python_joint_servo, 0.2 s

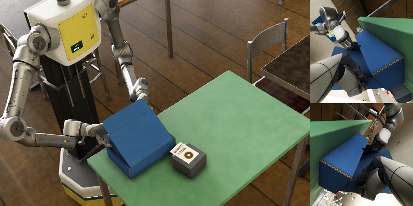R joints 29 59 -97 105 -84 -68 53, 483 -224 120, 97 -24 -3, 24 97 6, 1, tips 15 30 134, 24 46 133, 7 48 133, -11 61 129. L joints -6 13 -37 96 -51 13 -28, 529 -1 122, 98 -17 -3, 17 98 -7, 1, tips 15 -31 134, 24 -47 133, 6 -48 135, -11 -58 130. Torso joints 841. Base. Camera 1500 -996 1536, -50 53 -69, 77 63 -8
right.servo_j([0.504, 1.028, -1.687, 1.828, -1.459, -1.179, 0.917])
right.gripper.move(0.001)
right.move_thumb(0.015, 0.030, 0.134)
right.move_index(0.024, 0.046, 0.133)
right.move_middle(0.007, 0.048, 0.133)
right.move_ring(-0.011, 0.061, 0.129)
left.servo_j([-0.103, 0.219, -0.641, 1.672, -0.893, 0.232, -0.497])
left.gripper.move(0.001)
left.move_thumb(0.015, -0.031, 0.134)
left.move_index(0.024, -0.047, 0.133)
left.move_middle(0.006, -0.048, 0.135)
left.move_ring(-0.011, -0.058, 0.130)
torso.move(0.841)
base.move(0.000, 0.000, 0.000)

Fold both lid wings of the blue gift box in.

right.servo_j([0.505, 1.028, -1.687, 1.829, -1.458, -1.177, 0.914])
right.move_thumb(0.015, 0.031, 0.133)
right.move_index(0.024, 0.047, 0.133)
right.move_middle(0.007, 0.050, 0.133)
right.move_ring(-0.011, 0.063, 0.129)
left.servo_j([-0.102, 0.218, -0.641, 1.670, -0.894, 0.229, -0.500])
left.move_thumb(0.016, -0.033, 0.133)
left.move_index(0.024, -0.049, 0.134)
left.move_middle(0.006, -0.050, 0.134)
left.move_ring(-0.011, -0.060, 0.130)
